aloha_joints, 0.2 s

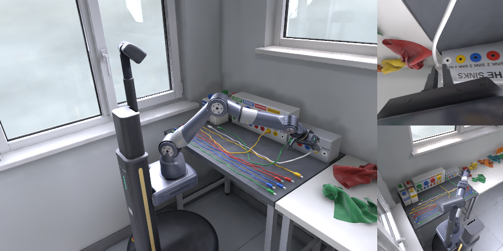R joints 51 51 48 30 43 -64, 578 -525 113, 66 -27 -70, 14 96 -24, 14. Torso joints 369. Base. Camera -569 -1115 812, 51 75 -42, 81 -58 -6
[0.896, 0.898, 0.834, 0.522, 0.754, -1.109, 0.13, 0.369, 0.000, 0.000, 0.000]

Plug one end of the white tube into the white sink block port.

[0.880, 0.921, 0.794, 0.549, 0.798, -1.222, 0.00, 0.369, 0.000, 0.000, 0.000]
